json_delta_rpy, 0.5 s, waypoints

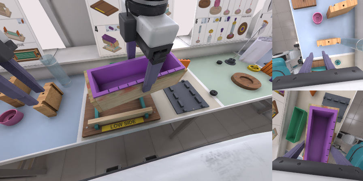R 371 -76 184, 18 3 -98, -96 -19 -18, 105. L 391 250 143, 0 0 -100, 100 1 0, 40. Base. Head -13 50. Camera 146 -17 379, 63 -14 -77, -22 -97 0

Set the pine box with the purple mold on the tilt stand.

{"right": {"position": {"x": -11.7, "y": 77.0, "z": -24.7}, "rotation": {"roll": 0.8, "pitch": -1.6, "yaw": -10.7}, "grip": 0.74}, "left": {"position": {"x": -0.5, "y": 0.0, "z": 0.0}, "rotation": {"roll": -0.1, "pitch": -0.4, "yaw": 0.0}}, "head": {"pan": 0.1, "tilt": -0.1}}
